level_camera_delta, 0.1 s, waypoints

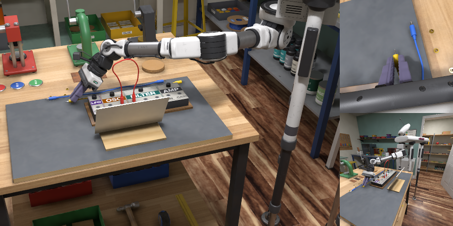R -330 867 1405, -63 74 -24, -36 0 93, 11. Base. Camera 909, 1 55 83, 100 -2 0

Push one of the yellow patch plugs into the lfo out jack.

R503482499498509489490 B500500500
